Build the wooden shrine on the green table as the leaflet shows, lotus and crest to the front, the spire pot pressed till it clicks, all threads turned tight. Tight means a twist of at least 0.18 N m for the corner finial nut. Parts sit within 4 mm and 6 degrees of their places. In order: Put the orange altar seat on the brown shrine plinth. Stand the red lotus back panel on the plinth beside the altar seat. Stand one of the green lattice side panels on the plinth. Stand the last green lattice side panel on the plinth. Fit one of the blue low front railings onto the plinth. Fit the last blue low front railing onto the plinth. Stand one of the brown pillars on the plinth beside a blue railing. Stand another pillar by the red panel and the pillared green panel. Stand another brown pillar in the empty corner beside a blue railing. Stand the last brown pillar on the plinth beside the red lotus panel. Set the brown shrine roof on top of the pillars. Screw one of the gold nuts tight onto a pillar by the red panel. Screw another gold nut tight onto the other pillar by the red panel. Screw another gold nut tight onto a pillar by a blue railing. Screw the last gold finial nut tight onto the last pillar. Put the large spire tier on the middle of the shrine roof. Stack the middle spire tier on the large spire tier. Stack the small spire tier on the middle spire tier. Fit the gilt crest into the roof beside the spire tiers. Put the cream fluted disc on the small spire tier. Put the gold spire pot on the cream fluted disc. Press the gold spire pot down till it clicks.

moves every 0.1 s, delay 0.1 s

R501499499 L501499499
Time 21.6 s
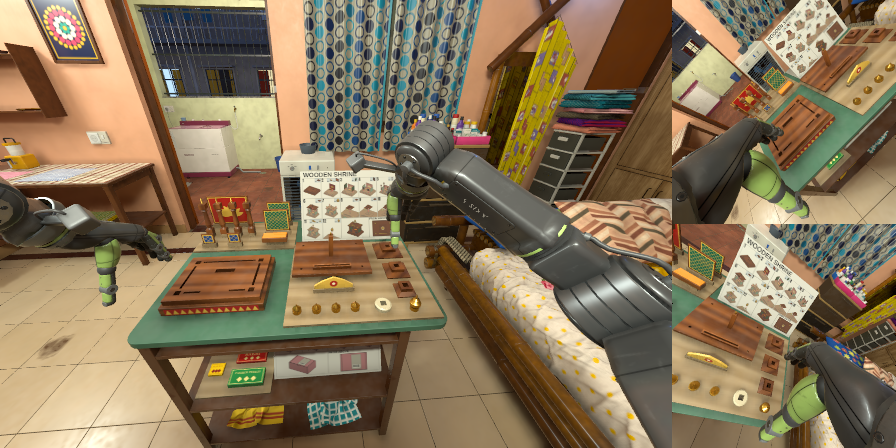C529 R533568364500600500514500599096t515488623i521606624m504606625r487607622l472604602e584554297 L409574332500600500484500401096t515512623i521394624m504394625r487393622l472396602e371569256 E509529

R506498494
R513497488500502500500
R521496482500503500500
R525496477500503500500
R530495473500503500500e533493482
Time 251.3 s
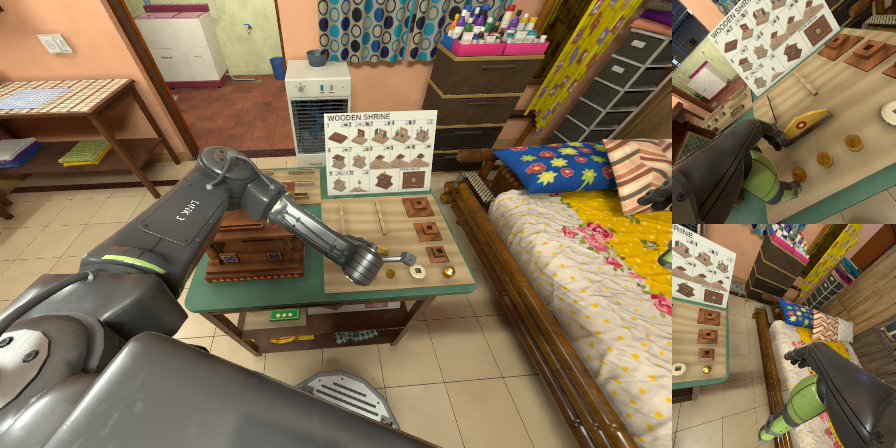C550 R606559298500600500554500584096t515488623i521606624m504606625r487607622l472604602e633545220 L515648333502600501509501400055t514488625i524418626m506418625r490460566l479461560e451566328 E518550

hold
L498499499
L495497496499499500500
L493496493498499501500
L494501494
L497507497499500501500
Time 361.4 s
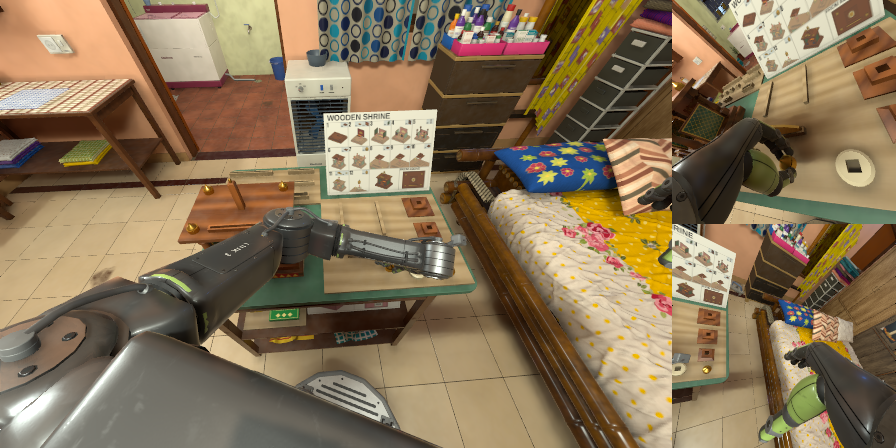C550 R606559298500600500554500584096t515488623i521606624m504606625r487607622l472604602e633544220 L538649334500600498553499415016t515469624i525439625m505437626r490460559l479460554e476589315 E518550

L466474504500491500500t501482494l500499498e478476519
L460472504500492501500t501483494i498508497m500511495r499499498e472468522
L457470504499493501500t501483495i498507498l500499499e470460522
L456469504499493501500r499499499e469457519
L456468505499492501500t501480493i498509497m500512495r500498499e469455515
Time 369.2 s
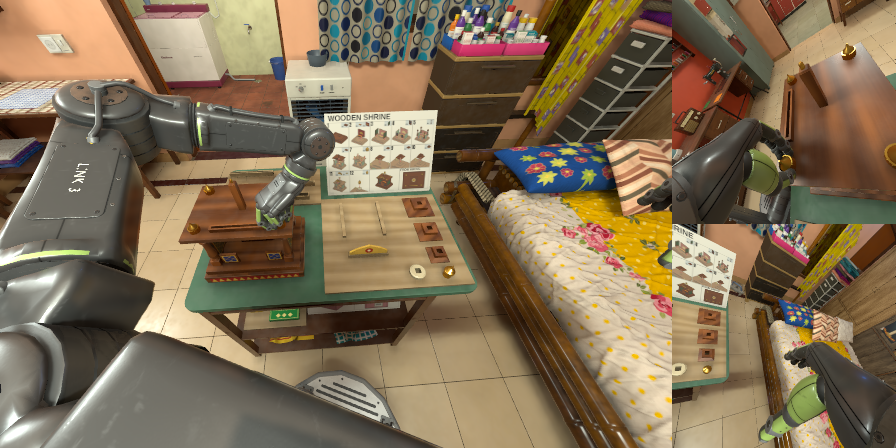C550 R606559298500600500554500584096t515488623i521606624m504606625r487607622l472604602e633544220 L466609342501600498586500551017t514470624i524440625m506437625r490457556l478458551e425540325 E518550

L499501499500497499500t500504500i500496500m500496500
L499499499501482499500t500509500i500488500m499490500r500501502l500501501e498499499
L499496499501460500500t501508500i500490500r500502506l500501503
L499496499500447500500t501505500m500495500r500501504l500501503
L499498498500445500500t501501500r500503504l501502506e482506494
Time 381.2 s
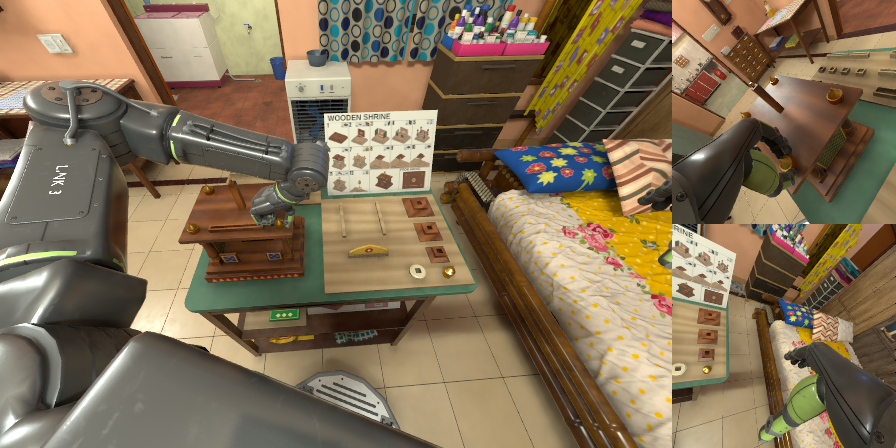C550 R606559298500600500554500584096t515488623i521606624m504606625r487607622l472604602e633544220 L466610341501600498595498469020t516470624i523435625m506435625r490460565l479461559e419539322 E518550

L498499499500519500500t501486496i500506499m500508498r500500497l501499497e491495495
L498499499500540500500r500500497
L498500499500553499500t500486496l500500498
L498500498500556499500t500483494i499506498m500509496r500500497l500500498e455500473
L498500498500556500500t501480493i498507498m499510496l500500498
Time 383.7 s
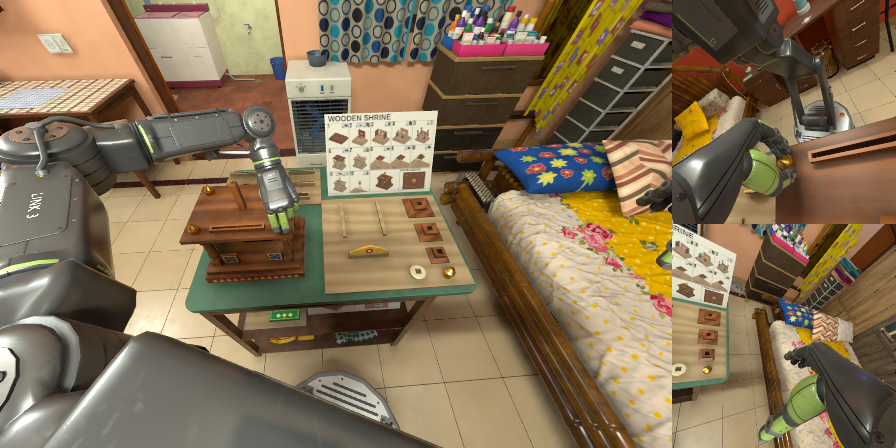C550 R607560298500600500554500584096t515488623i521606624m504606625r487607622l472604602e634544219 L466610341502600501459500591017t516469624i523438624m505437624r490457556l478459551e406549316 E518550

L501499497499557501500e536494518
L501499497499557501500
L501500497500557501500e525486509
L501500496500557501500e521483506
L500499496499544502500
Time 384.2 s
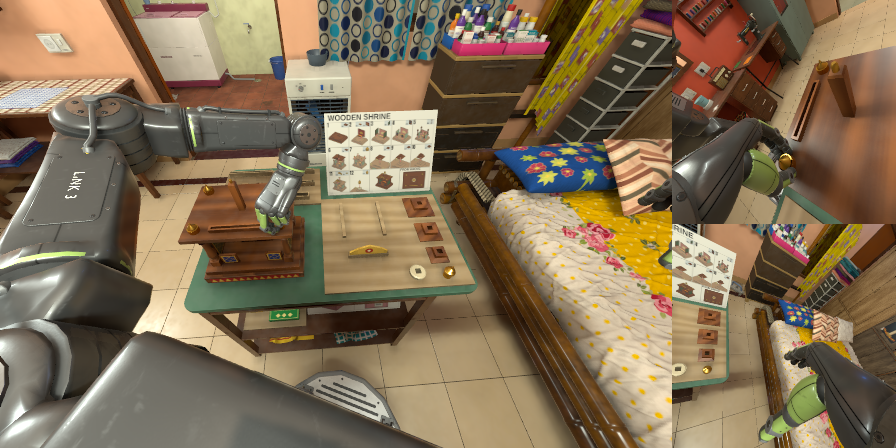C550 R606559297500600500554500584096t515488623i521606624m504606625r487607622l472604602e633544219 L466610341503600500567498574017t516469624i523438624m506437624r490457556l478459551e421544323 E518550

L500499496499523502500t499478492i499507498m500509497
hold
hold
hold
L499500497499498500500t499489497i500504499m500505498
Lt500499500i500501500m500501500
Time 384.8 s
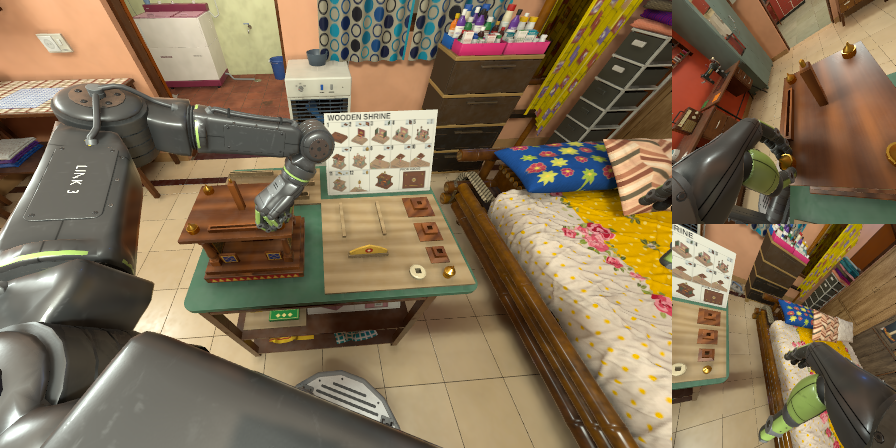C550 R606559297500600500554500584096t515488623i521606624m504606625r487607622l472604602e633544219 L466610341502600499586499550017t516469624i523438624m506437624r490457556l478459551e424541324 E518550

L499499497500497500500t500502500i500498500m500498500
L499499497500493500500t500504500i500495500m500496500
L500499498500475500500t499507499i500491500m500491500r500501502l500501501
L500498499500455500500t498508500i500493501r500500504l500501504e495504499
L499497500500446500500t498506500i500495501m500495501r500501504l500501503
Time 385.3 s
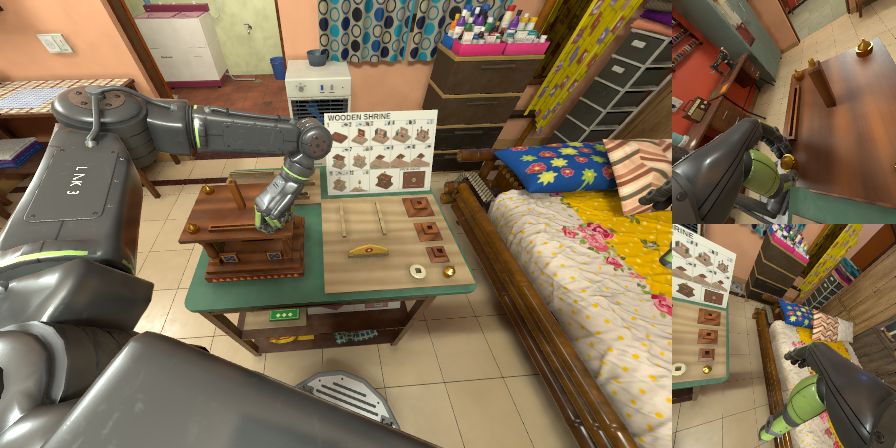C550 R606559298500600500554500584096t515488623i521606624m504606625r487607622l472604602e633544220 L466610340502600499576499565027t517474624i524433624m506432624r490457557l478459552e423542324 E518550

L499498500500444500500t499502501l501501505
L499499499500444500500r500503504l501501504e475504489
L499499499500444499500r500502504l501501504
L499498499500444499500r500501505l500500502
L499498499500444499500r500500502l500500501e463503477
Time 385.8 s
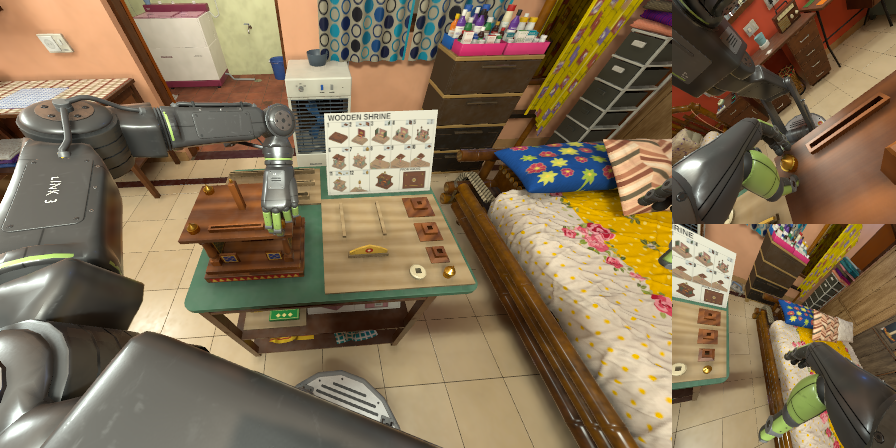C550 R606559297500600500554500584096t515488623i521606624m504606625r487607622l472604602e633544219 L466609341501600500484501599037t515480625i524428625m506427625r490460563l479461558e412544319 E518550

L500499500500444499500r500500502l500500501
L500499499501444499500e461502468
L500499498501445500500
L500498499501445500500
L500499499501450499500
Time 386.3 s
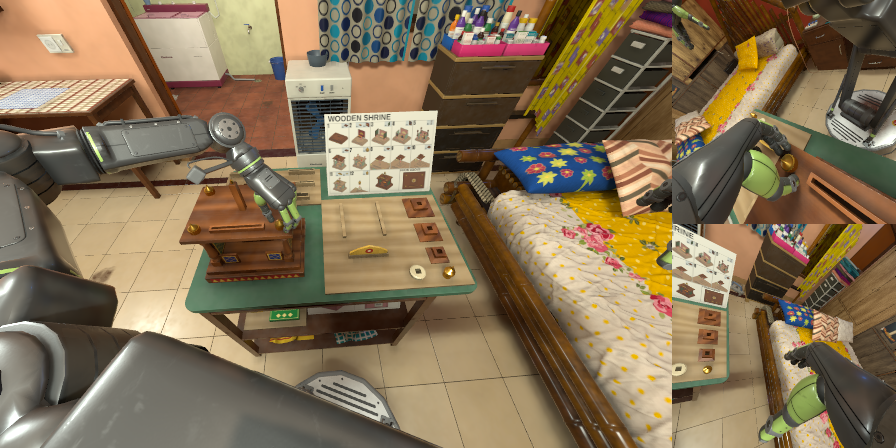C550 R606560298500600500554500584096t515488623i521606624m504606625r487607622l472604602e634544219 L466609342500600499407501537037t515479625i524428625m506427625r490460566l479461560e392546304 E518550

L500499498501456499500
L500499498501459500500
L501499499500461500500
L502499499500463499500
L501499498500464499500
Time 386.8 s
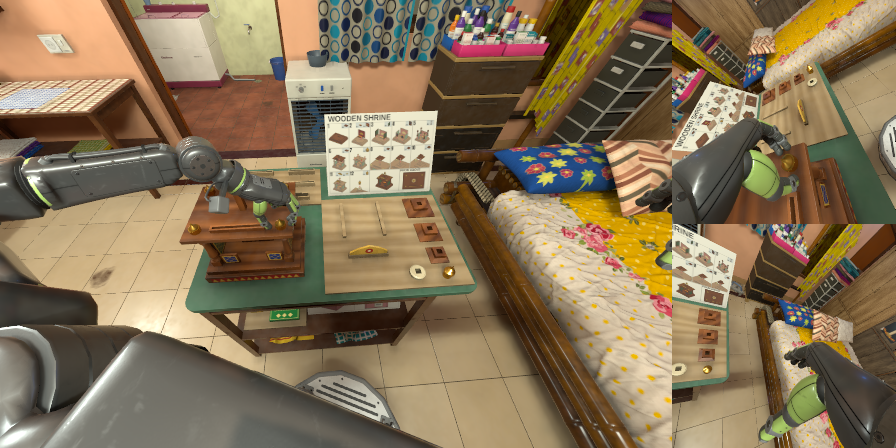C550 R607560298500600500554500584096t515488623i521606624m504606625r487607622l472604602e634544220 L465610342500600499410500457037t515479625i524428625m506427625r490460566l479461560e382549291 E518550

L500498498500463500500
L500498499501462500500
L500499500501461500500
L500499500501457500500
L500499500500454500500e526489534
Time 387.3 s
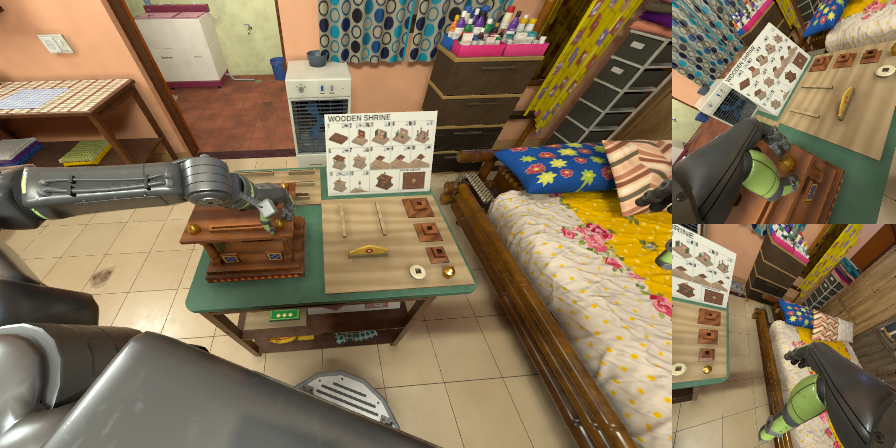C550 R607560298500600500554500584096t515488623i521606624m504606625r487607622l472604602e634544220 L465610341501600498457499410037t515479625i524428625m506427625r490460566l479461560e384549293 E518550

L500499500500450500500
L500498500500446501500
L500499500500444501500e551493543
L500500499500443501500
L499501499499444501500e548488528
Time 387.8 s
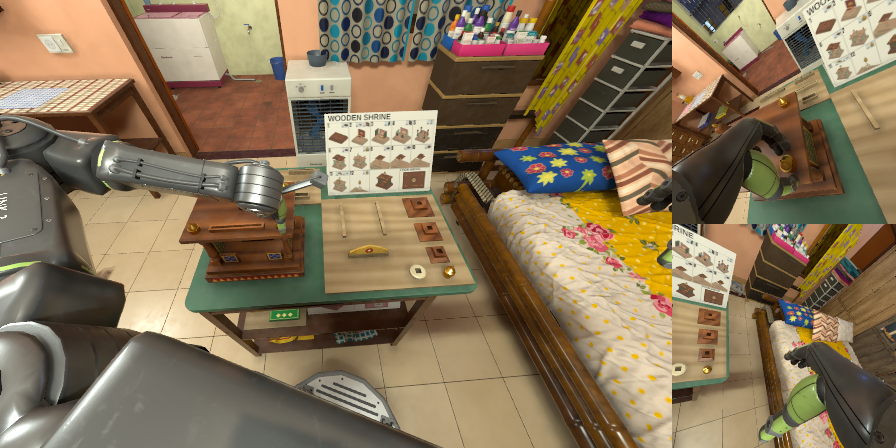C550 R607559298500600500554500584096t515488623i521606624m504606625r487607622l472604602e634544220 L466610341502600499548498412037t515479625i524428625m506427625r490460566l479461560e402544313 E518550

L498502498499445501500e546480521
L498499499499462501500e530482511
L499499499499484501500
hold
hold
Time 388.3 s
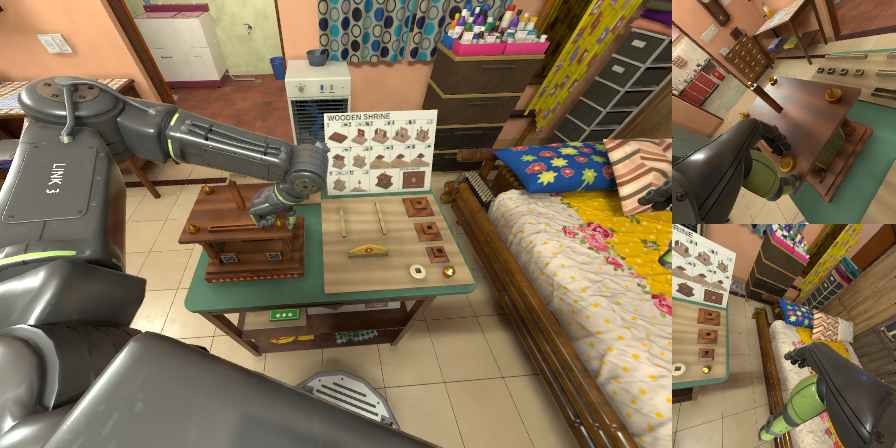C550 R606559298500600500554500584096t515488623i521606624m504606625r487607622l472604602e633544219 L465610341501600499595498468037t515479625i524428625m506428625r490460566l479461560e419538322 E518550

L499499499500500500500t500495500i500503500m501503500
Lt500493500i500506500m501505500
Lt500490498i500504499m500504499r500499499l500500499
Lt501482495i499508498m499509497r500500497l501500497
Lt500496500i500504500m500505500r500499500l501500500
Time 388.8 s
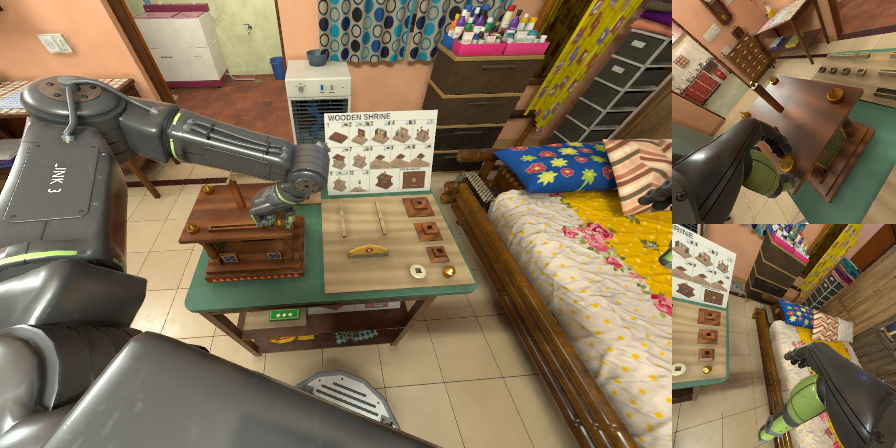C550 R606559298500600500554500584096t515488623i521606624m504606625r487607622l472604602e633544220 L466610341501600499595499469026t515473624i524433625m507432625r490460566l478461560e420538322 E518550

Lt500504501i500502501m500503501r500500501l500500501
Lt500497499i500499500m500501500r500500501l500500501
Lt501485495i499504498m500504497r500500497l500500498
L499500499500502500500t502481494i499506498m500506497
L499500499500519500500t501488497i500503499m500504498l501500497
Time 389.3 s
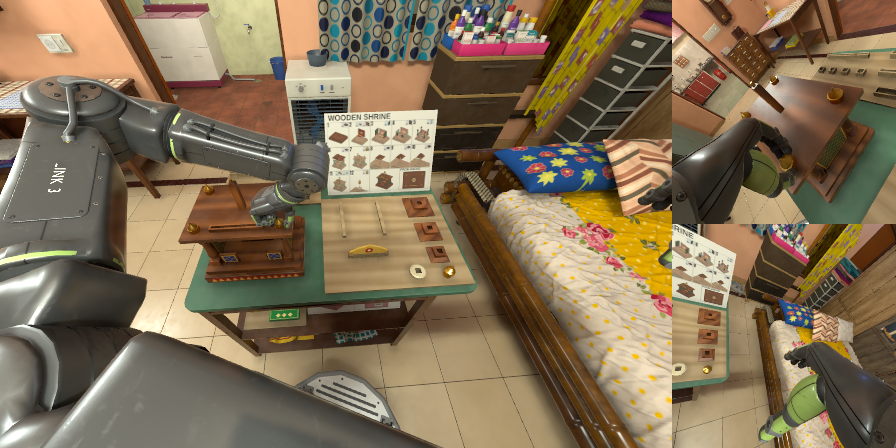C550 R606559298500600500554500584096t515488623i521606624m504606625r487607622l472604602e633544220 L466610341501600499595499469020t515470624i523435625m506436624r490460565l479461559e420538322 E518550

L498499500500540499500t501487496i500505499m500505498r500500497l501499497
L498499500500552499500e465497481
L498500500500556500500t501487496i499506498m500506498r500500497l500500498
L499500500500557500500t502484495i499507498m500507498r500500497l500500498
L499500499500556499500t502481493i499508497m500508497l500500498e447511458
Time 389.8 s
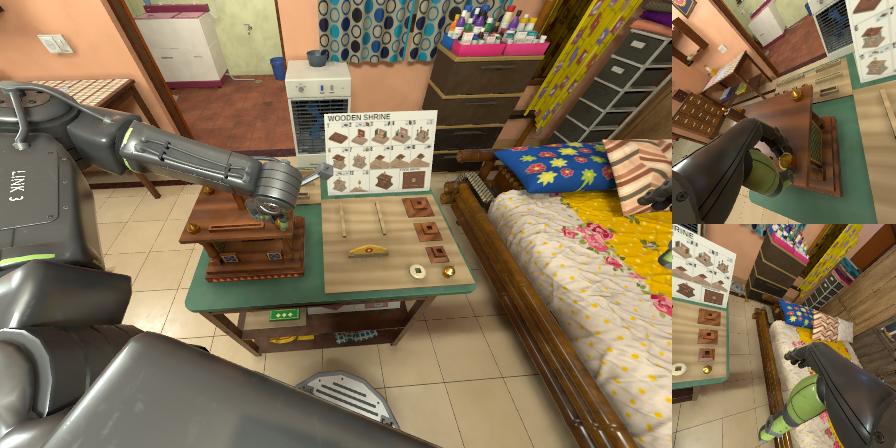C550 R606559298500600500554500584096t515488623i521606624m504606625r487607622l472604602e633544220 L465611341501600498552498415018t515469623i524435624m506436624r490460560l479460555e406538315 E518550

L499499499500552499500t502480493r500499498l500499498
L500500499500548500500t502478492i498510497m499510496r499499498
L500500499500545500500m499510497l500499499
L500500499500541499500
L500500499500537499500i499511497r500499499l500499499
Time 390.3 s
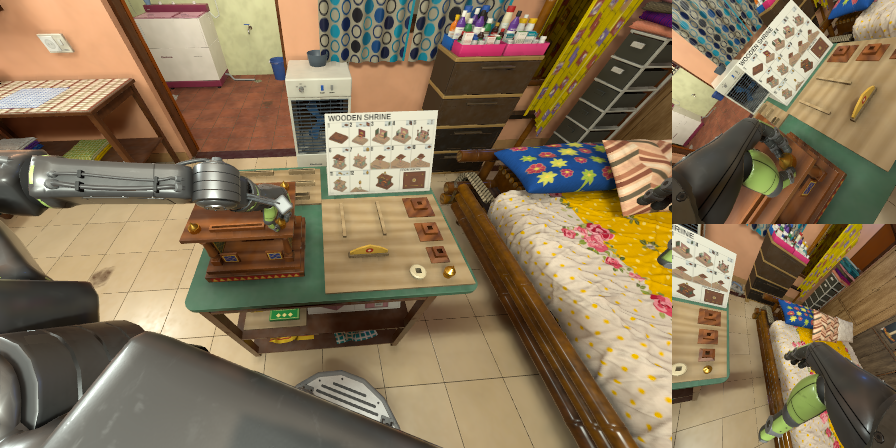C550 R607559298500600500554500584096t515488623i521606624m504606625r487607622l472604602e634544220 L465610341500600498469498405017t516468623i523435624m506437624r490459557l479459552e385545295 E518550

L500500498500536499500
L501500499500536500500
L501500499500535500500e501504504
L501500499500536500500
L500500498500538500500t500478492r500499499e507506513
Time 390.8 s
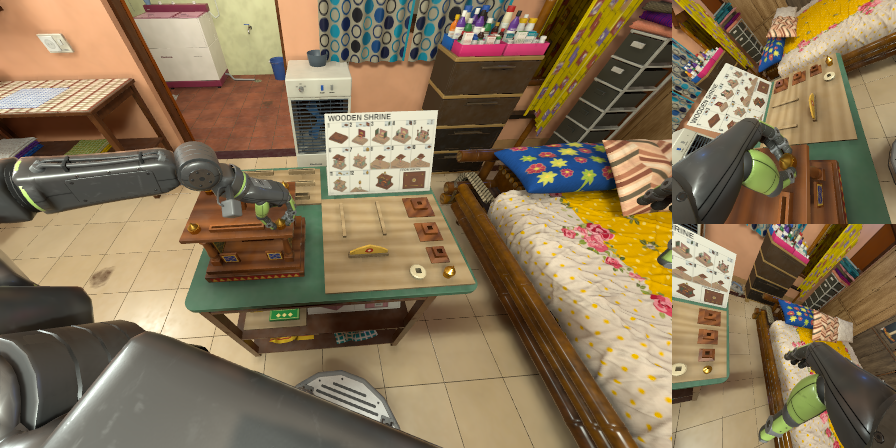C550 R607559298500600500554500584096t515488623i521606624m504606625r487607622l472604602e634544220 L465610342501600499413500450017t516469623i523436624m505438624r490458556l478458551e382548291 E518550

L501500498500541500500
L501500498500544500500e516507524
L501500498500550500500
L501500498500555500500
L501500498500558500500e538499538
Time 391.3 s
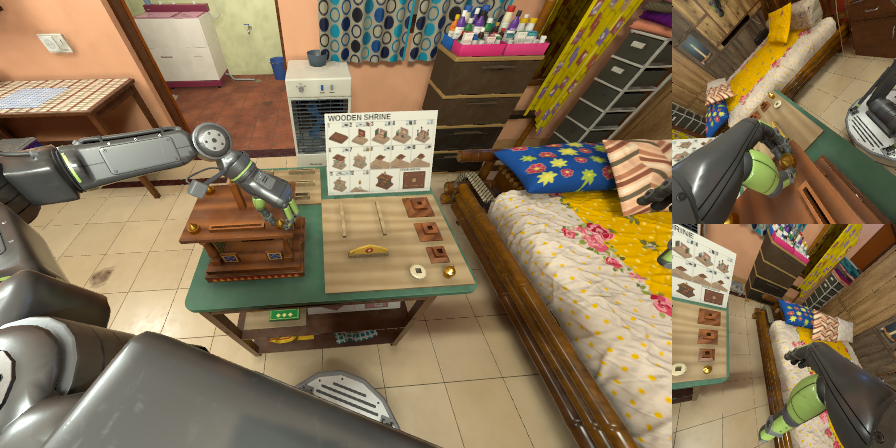C550 R607559298500600500554500584096t515488623i521606624m504606625r487607622l472604602e634544220 L465610342501600500403501525017t515469623i523436624m505437624r490457556l478458551e389550301 E518550

L501500498500557501500
L501500497500557502500e543496533
L500500497500557502500e542492528
L500499497500558502500
L499499497500558502500m501507497
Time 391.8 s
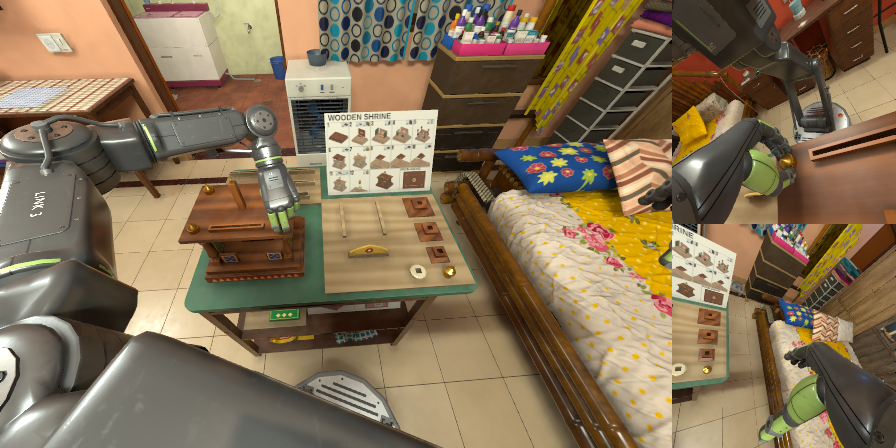C550 R607559298500600500554500584096t515488623i521606624m504606625r487607622l472604602e634544219 L466610341503600500463501593017t515469624i523436624m505438624r490457556l478458551e409549318 E518550

L499499498500557502500e531493514
L499499498500557502500e527483510
L498499498501558501500e522476506
L498499498501551501500e516479503
L498499499501529502500
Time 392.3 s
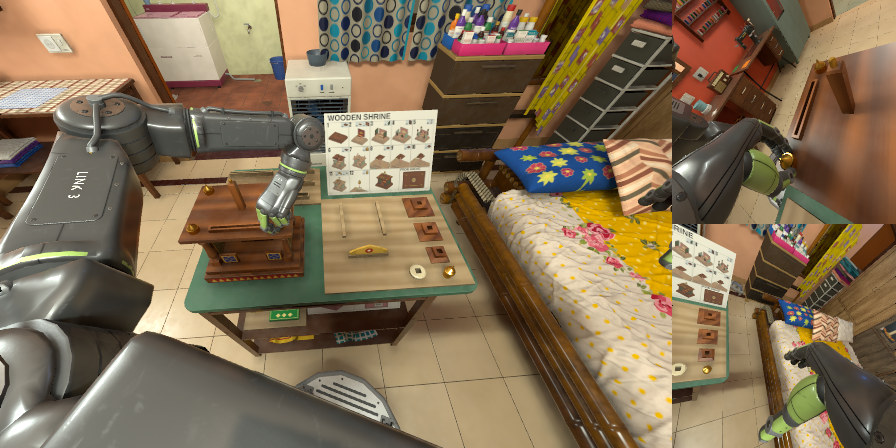C550 R606559297500600500554500584096t515488623i521606624m504606625r487607622l472604602e633544219 L466610340503600499570499571017t515469624i524436624m507438624r490457556l478458551e422542324 E518550

hold
L498499500500502501500
hold
Lt500482494i499508498m499505498
L498499499t500490497i499504499m500503499
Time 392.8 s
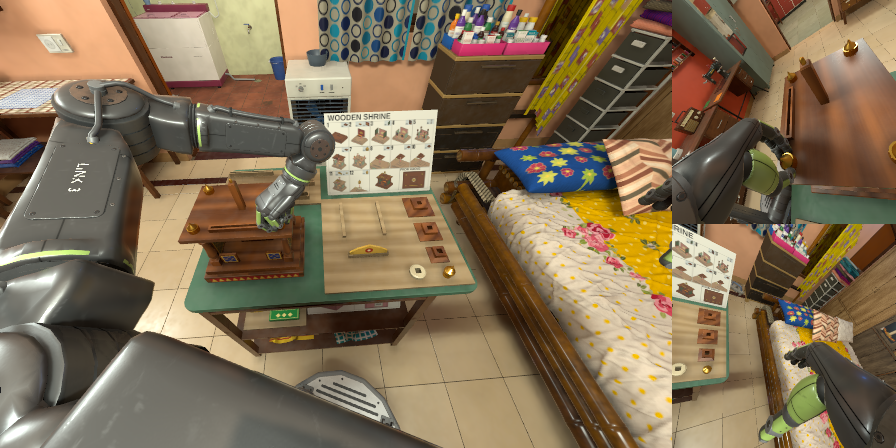C550 R606559298500600500554500584096t515488623i521606624m504606625r487607622l472604602e633544220 L466610340502600498586499551017t515469624i524436624m507438624r490457556l478458551e425540324 E518550

L498499499501499500500t500498500i500501500m500501500
L498499499501498500500t500501500i500499500m501499500
L498499499500497500500t500503500i500496500m500497500
L498499499500491500500t500506500i500493500m500492500r500500501l500500501
L499498499500471500500t501508500i500493500m500491500r500501503l500502504
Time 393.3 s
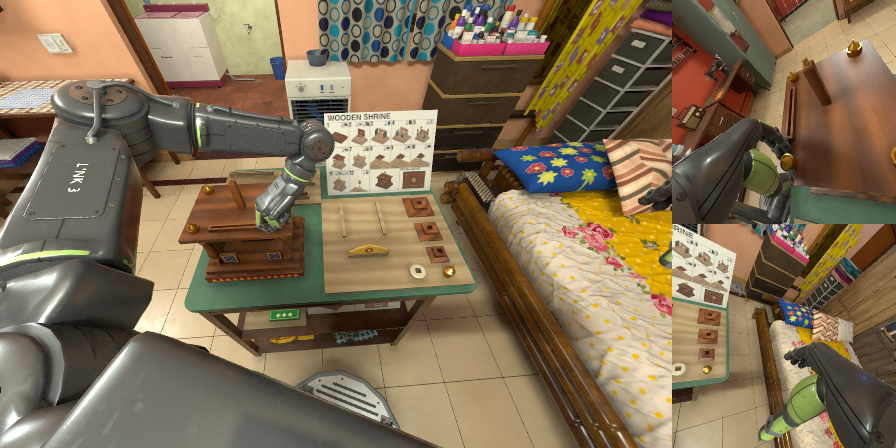C550 R606559298500600500554500584096t515488623i521606624m504606625r487607622l472604602e633544220 L466610340502600499584499554023t514473624i524434625m507435624r490457556l478458551e424540324 E518550

L499497500501453500500t501507500m500493501r500503505l500501503e492504498
L499497500500446500500t501504500i500498501r500502506l501502505
L499498500500444499500t500501500r500501504l500500503e479504492
L499499499500444499500l500500503
L499499500501445500500r500500502l500500502e469505485
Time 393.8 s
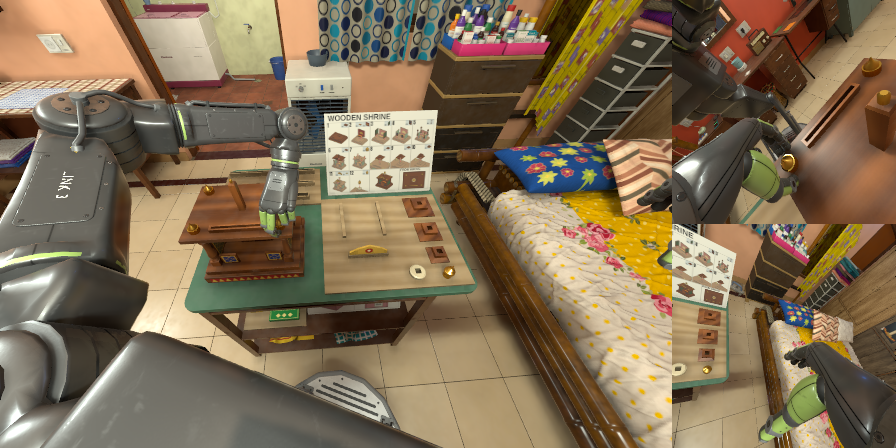C550 R606559298500600500554500584096t515488623i521606624m504606625r487607622l472604602e633544219 L466609341501600499511501599038t515480624i524427626m507427625r490460562l478460557e418542322 E518550

L499499499500444500500r500500502
L499499499500444499500r500500502e461503475
L499499499501444499500r500500502l501500501
L499499499501444500500e461502467
L500499499501444499500
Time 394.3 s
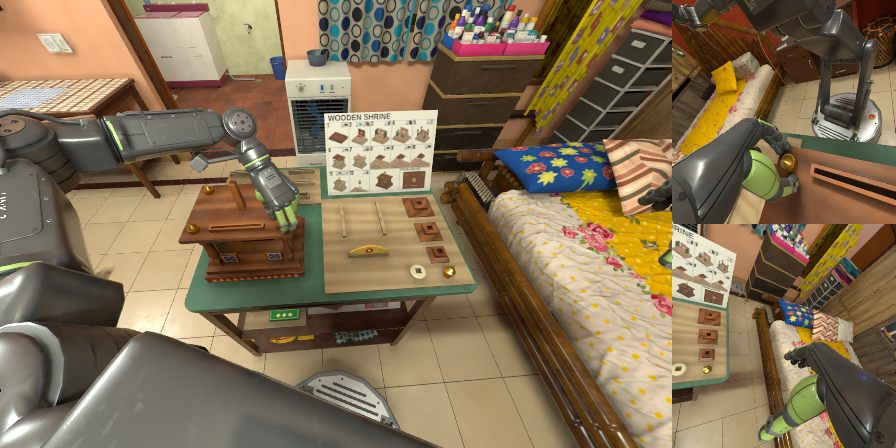C550 R606559298500600500554500584096t515488623i521606624m504606625r487607622l472604602e634544219 L466609342501600499427501568038t515480624i524428626m507427625r490460565l478460558e399544311 E518550

L500498499501446499500l500501501
L500498498501452499500e475502469
L500499498501456500500
L501499499501459500500
L501499498500462500500
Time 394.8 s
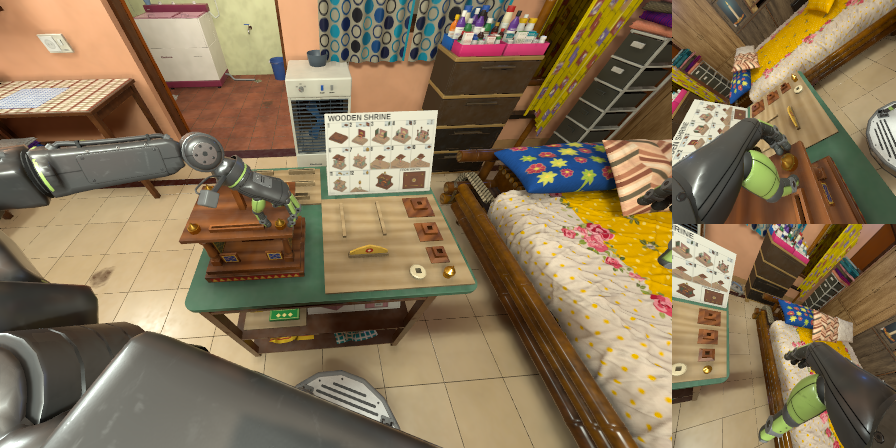C550 R607559298500600500554500584096t515488623i521606624m504606625r487607622l472604602e634544220 L465609342501600499402500481038t515480624i524428626m507427625r490460566l479461560e385546294 E518550

L501499498500464499500
L501499499500463499500e497507496
L501499499500463500500
L500499499500463500500
L500498500501460500500
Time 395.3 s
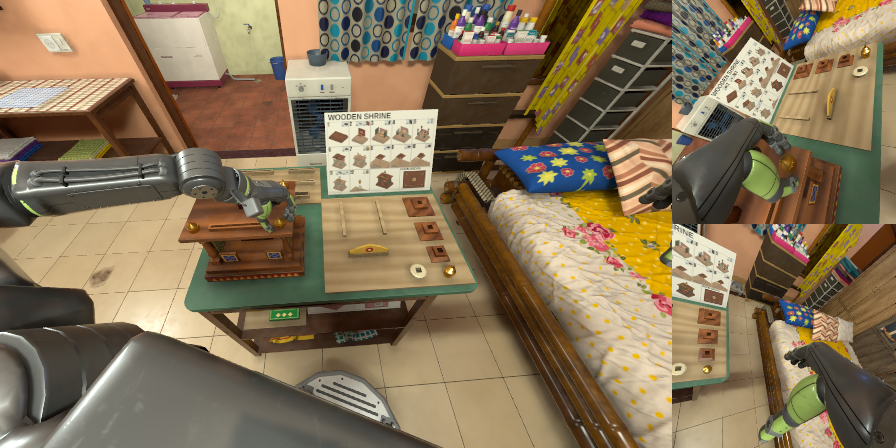C550 R607558298500600500554500584096t515488623i521606624m504606625r487607622l472604602e634544220 L466609341501600498441499419037t515480624i524428626m507427625r490460566l479461560e382548291 E518550

L500498500501456500500
L500498500501453500500
L500499500500449500500
L500500500499446501500
L500500500499444501500
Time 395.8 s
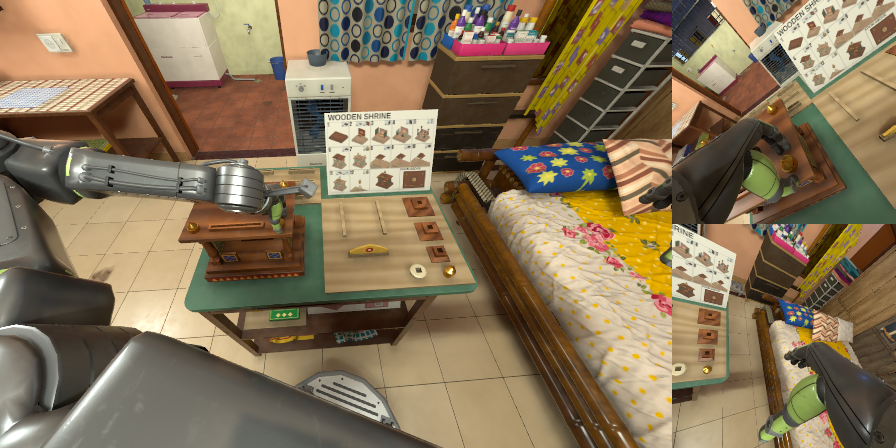C550 R607559298500600500554500584096t515488623i521606624m504606625r487607622l472604602e634544220 L465609341502600498522498403037t515480624i524428626m507427625r490460566l479461560e393545305 E518550

L500500499500444501500e549496535
L499501498499443501500e550486528
L499501498499447501500e544480520
L499500499499466501500
L499499499499487501500
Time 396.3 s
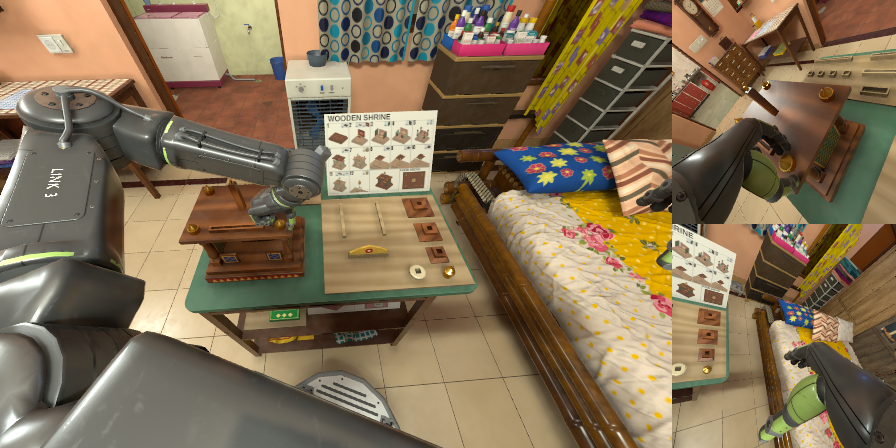C550 R606560298500600500554500584096t515488623i521606624m504606625r487607622l472604602e633544219 L466611341502600499591498458037t515480624i524428626m507427625r490460566l479461560e417540321 E518550

hold
hold
Lt500497500i500505500m500504500
L499500499t500489500i500506500m500511500
Lt500489500i500506500
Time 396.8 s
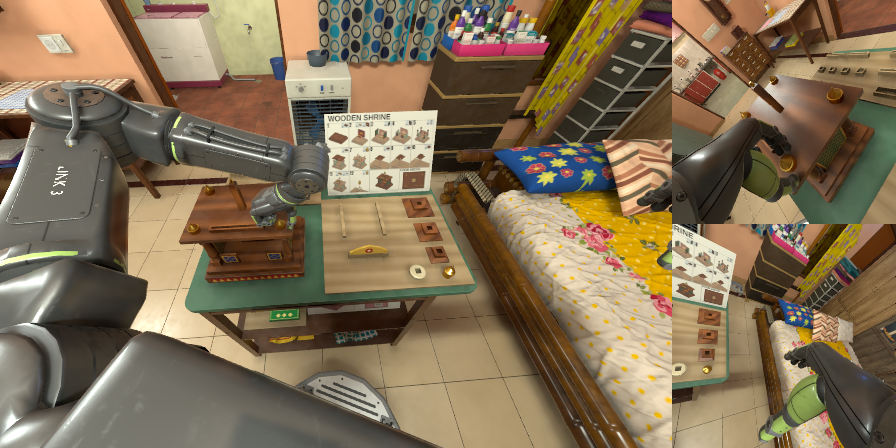C550 R606560298500600500554500584096t515488623i521606624m504606625r487607622l472604602e634544220 L466611341501600498595498469036t515479624i524428626m507428625r490460566l479461560e419540322 E518550

Lt500494501i500506500m500506500
Lt500501500i500503499
Lt500495498i500503499m499504498l500500499
Lt501488496i499505498m499507497r500500497l501500497
Lt501489497i499504499m499506498
L499498499501502500500i499504499m500505498r500500497l501499497
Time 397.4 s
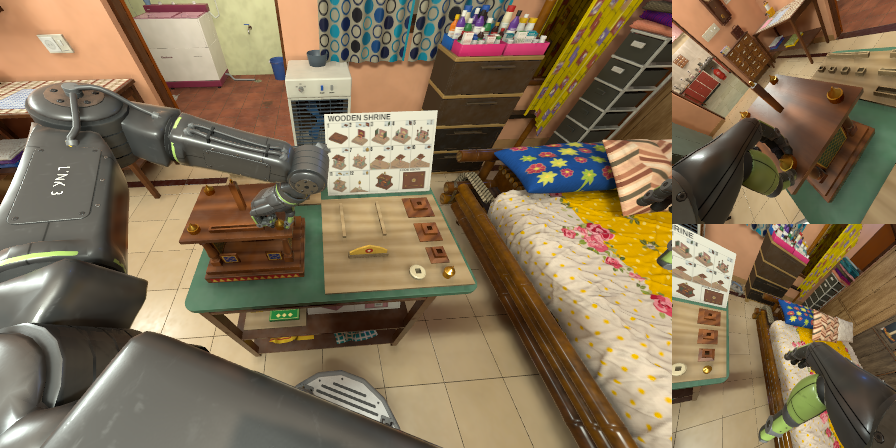C550 R606560298500600500554500584096t515488623i521606624m504606625r487607622l472604602e633544220 L466611341501600498595498469019t515471624i524436625m506437625r490460565l479461559e419540322 E518550

L499499499500520500500t501490497m500505498r500500497l501499497e491494495
L499499499500542500500t501488497i499506499m500507498r500500497
L498499499500555499500r500500497l500500498
L498499499500558499500t500487496i499507498m500507497r500500497l500500498e454502471
L499499499500558500500t500485496i499507498m500508497l500500498
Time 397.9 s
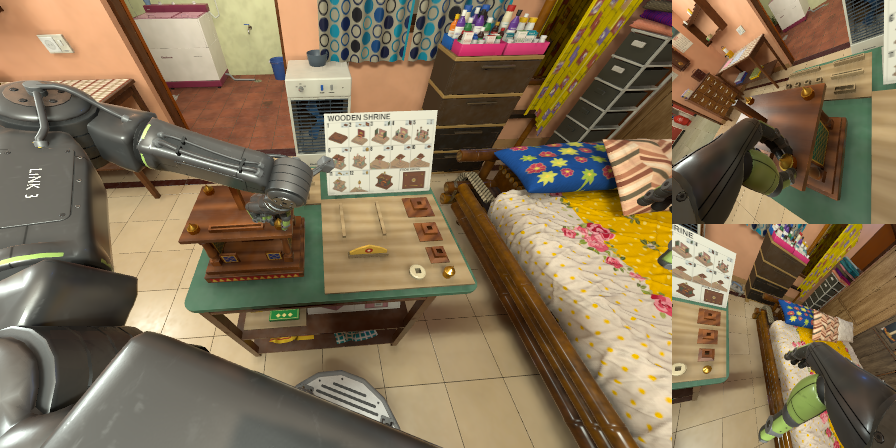C550 R606559298500600500554500584096t515488623i521606624m504606625r487607622l472604602e633544220 L465611341501600498567498425018t516470624i523437625m506438625r490460560l479460554e409538317 E518550

L499499498500558500500t500483494i499508497r500499498l500499498
L499499498500553500500m500508497
L499499498500548499500t499483495r499499499l500499499
L499499499500545499500t499484495m500509496r499499499l500499499
L499500498500541499500
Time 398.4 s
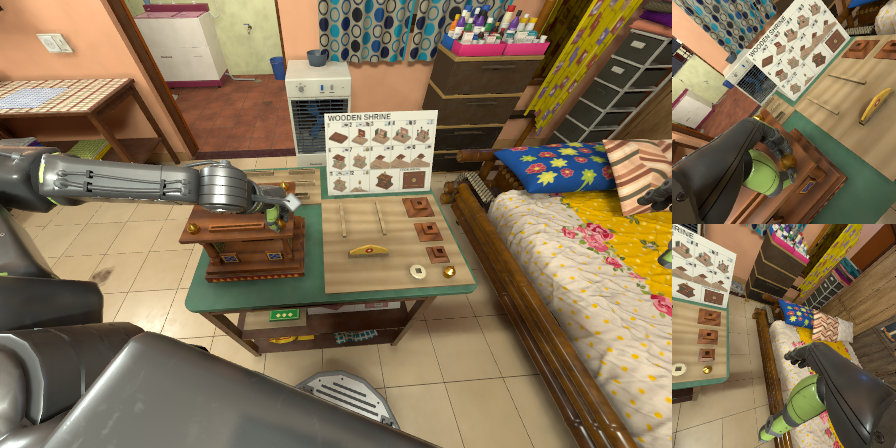C550 R607559298500600500554500584096t515488623i521606624m504606625r487607622l472604602e634544220 L465610341500600498473498404017t516469624i524436625m506438625r490459557l479459552e387544297 E518550

L500500498500536499500e492503486
L500499499499534499500r500498499
L500499499499535499500e499503499
L500499499500536499500
L500499499500536500500e505504510
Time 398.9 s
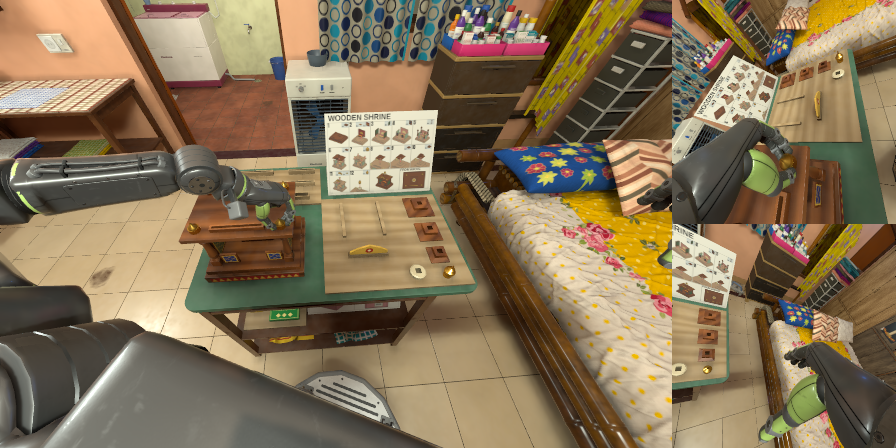C550 R607559298500600500554500584096t515488623i521606624m504606625r487607622l472604602e634544220 L465610341501600499418500443017t515469624i524437625m506438625r490457556l478459551e382547290 E518550

L500499499500537500500
L500499498500541500500
L500499498500545500500t499486495i499507498
L500499499500550500500t499487496m500508497
L500499498500556500500t498490497i499505499m500506498e534496537
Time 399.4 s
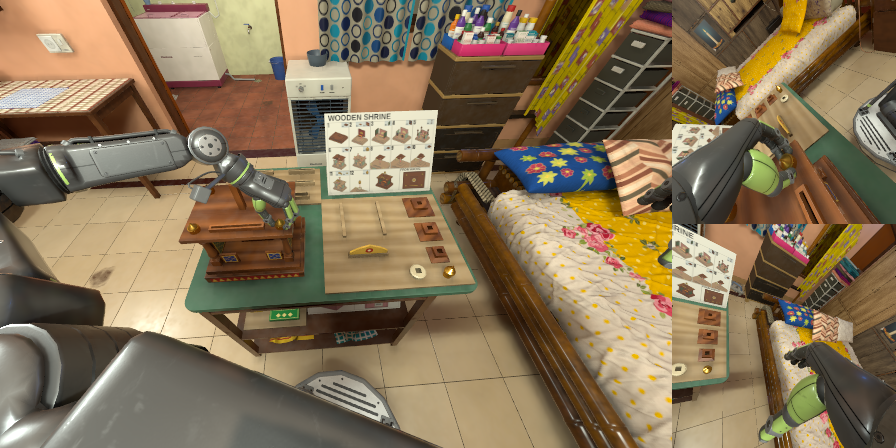C550 R607559298500600500554500584096t515488623i521606624m504606625r487607622l472604602e634544220 L465610342501600499400501503017t515469624i524437625m506438625r490457556l478459551e388548299 E518550

L500499498500558500500
L499499499500559501500t499487496i499505499m500507497e543495535
L499499499500560501500t499485496i499506499m500508497
L499499498500559501500t499483495i499507498m500508497e542496526
L498499498500543501500t498484495
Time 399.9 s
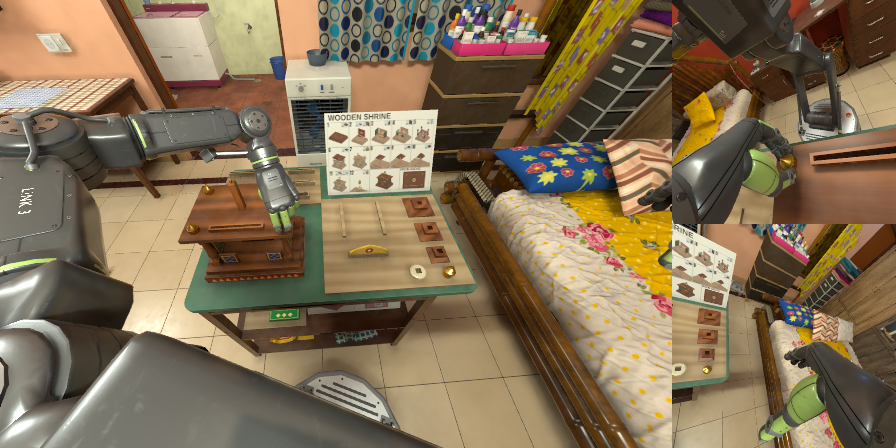C550 R606559298500600500554500584096t515488623i521606624m504606625r487607622l472604602e634544219 L466610341502600500451501587017t516470624i524437625m505438625r490457556l478459551e407546316 E518550

L498499498500519500500t495483494
hold
hold
L500499499501515501500
L500499500501529501500t494480493i499506498m501509496
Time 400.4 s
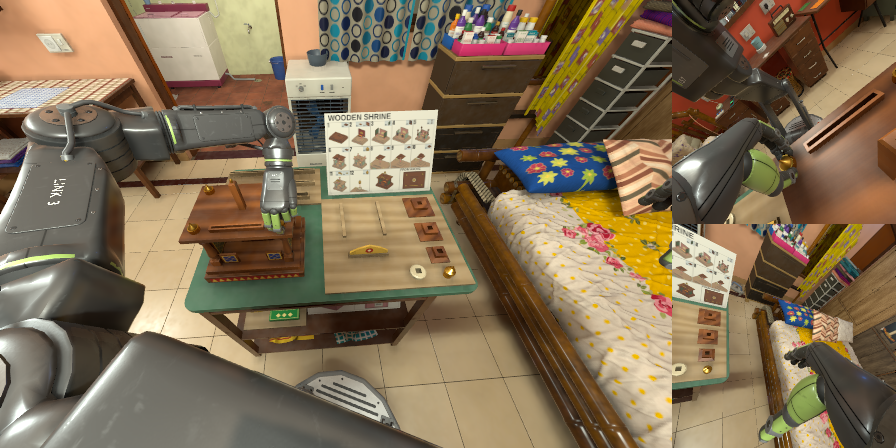C550 R606559297500600500554500584096t515488623i521606624m504606625r487607622l472604602e634544219 L466610341502600499499501600016t518470624i524439625m505439625r490457556l478459551e414545320 E518550

L501500501500535500500e519497508
L501500500500533500500i499507498
L501499500501522500500
hold
Lt490481492m500511495
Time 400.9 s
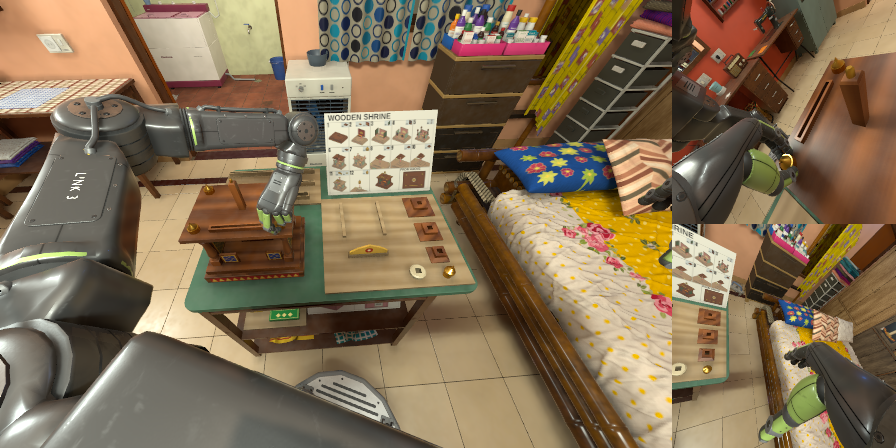C550 R606559298500600500554500584096t515488623i521606624m504606625r487607622l472604602e633544220 L466610341502600499548500588016t520469624i524438625m506437625r490457556l478459551e421544324 E518550

hold
L500499500500503500500
L500500499500515500500
L500500499501528500500t489482493e507495502
L500499498501535500500
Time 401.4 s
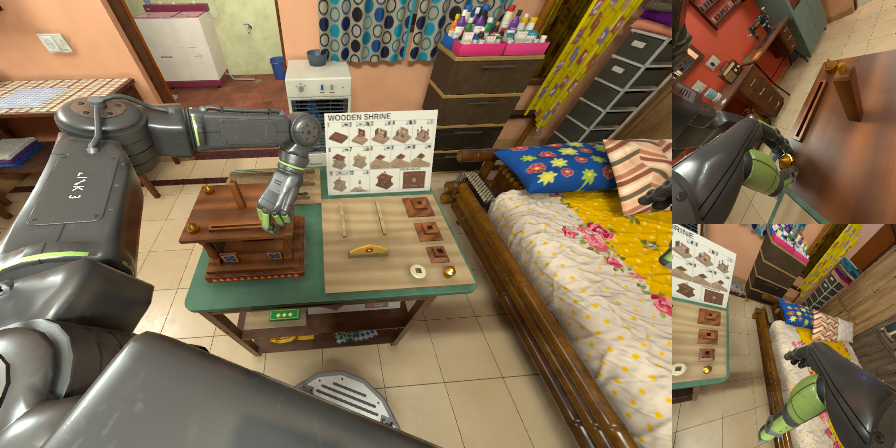C550 R607559298500600500554500584096t515488623i521606624m504606625r487607622l472604602e634544220 L466610341502600498552501585016t519468623i524438625m506437625r490457556l478459551e422544324 E518550

L499499499501534500500e509485501
L498500500500522500500
L498500502501508500500t505486496i498510497
Lt512487497i498509497
Lt513493499i498507497m499506497
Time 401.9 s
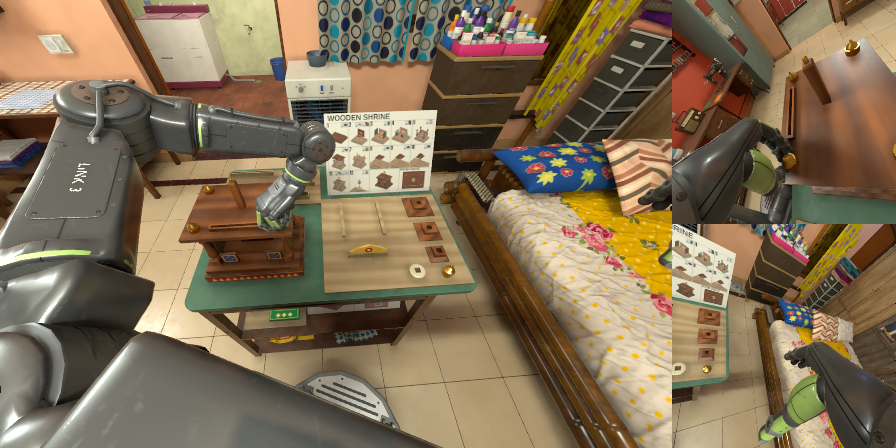C550 R606559298500600500554500584096t515488623i521606624m504606625r487607622l472604602e633544221 L466610341501600498586500551006t503460620i524438625m507441624r490457556l478459551e425540325 E518550

Lt512494499i498506498m499505498
L498500503t511499501i499503499m499501499r500501502l500500501
L498500503501497500500t509510503i499496500m500492501r500501504l500501503
L498500503501496500500t510517504i500491500m500486501r500503507l501502507
L497500503501494499500t508517503i500490500m500486501r500502507l500501504
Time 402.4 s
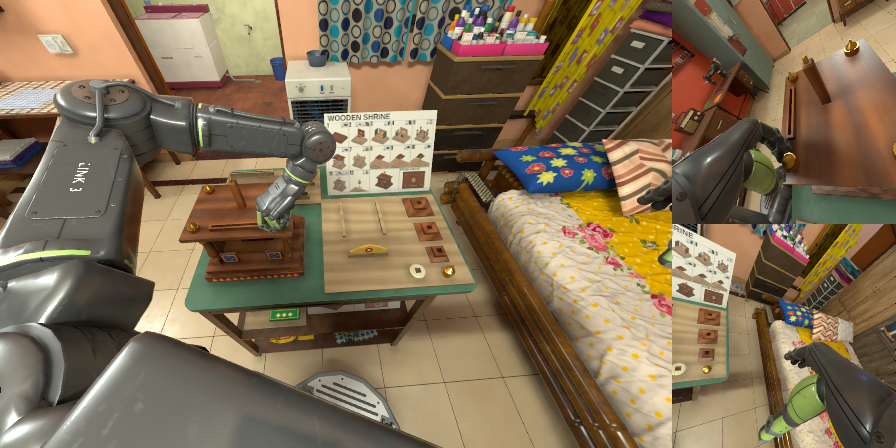C550 R607559298500600500554500584096t515488623i521606624m504606625r487607622l472604602e633544221 L466610341501600498586500551010t504463621i524436625m506440624r490458558l478459552e425540325 E518550

L497499501500480499500t507512502m500491501r500501505e497500499
L498497499500466500500i500498501m500497501r500500502l500500502
L499497499500459500500t503503500r500500502
L499499499500457500500t500499500i500501500m500501500e488504496
L498500500500457500500t499498500l500500501
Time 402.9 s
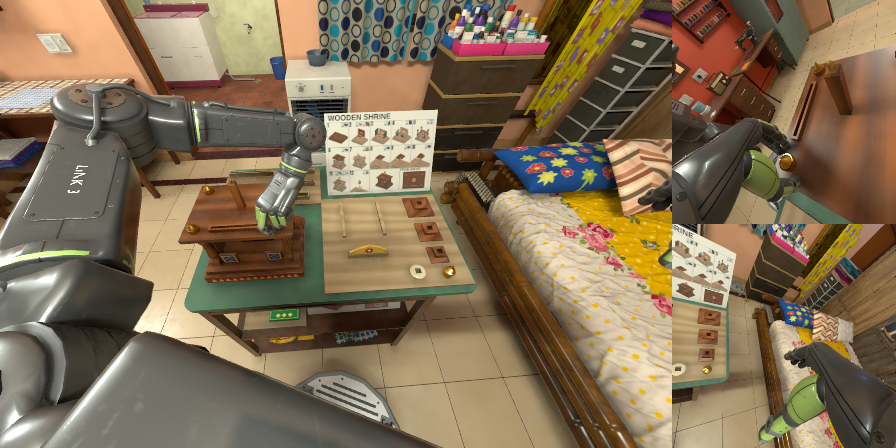C550 R606559298500600500554500584096t515488623i521606624m504606625r487607622l472604602e633544220 L466610341501600499556500583040t516481625i524427626m506426626r490460565l478460558e423541324 E518550

L498500500500461500500
L498500499500476499500
L499500499501491499500
Ll501501501
hold
